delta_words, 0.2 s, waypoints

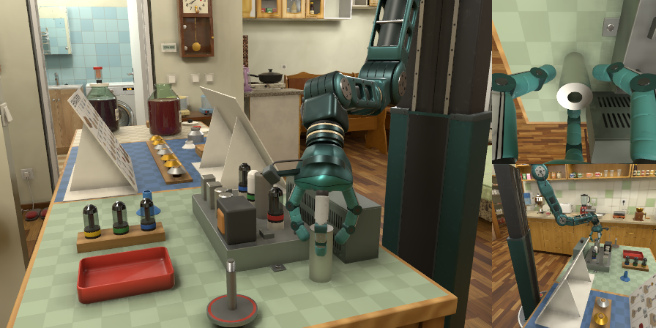R 122 302 661, 0 100 0, 21 0 98, 51, tips 0 -33 152, 30 17 152, -29 17 152. Base. Camera 1215, 0 25 97, 100 2 0

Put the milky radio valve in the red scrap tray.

R up 21 near 1 tipaway 0 open 1t500500501i500500500m500500500 B500500500
